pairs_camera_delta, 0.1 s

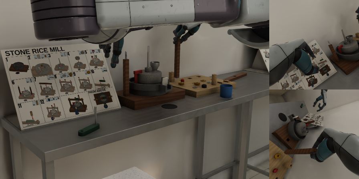R 211 -237 1602, -45 64 63, -78 6 -62, 5, tips 22 40 153, 24 74 155, 9 56 79. L -91 -117 1234, -11 78 62, 41 60 -68, 26, tips 22 -26 153, 22 -91 155, 9 -54 93. Base. Camera 419, 0 -97 -25

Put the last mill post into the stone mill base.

R: position x=-29 y=+8 z=-40 rotation rx=+0.0 ry=-0.1 rz=+0.5 grip=-5 thumb thumb_x=+2 thumb_y=+15 thumb_z=-4 index index_x=+3 index_y=-16 index_z=-5 middle middle_x=+0 middle_y=+0 middle_z=+0 | L: grip=-1 thumb thumb_x=+0 thumb_y=+0 thumb_z=+0 index index_x=+0 index_y=+0 index_z=+0 middle middle_x=+0 middle_y=+0 middle_z=+0 | base forward=+0 left=+0 turn_left=+0.0
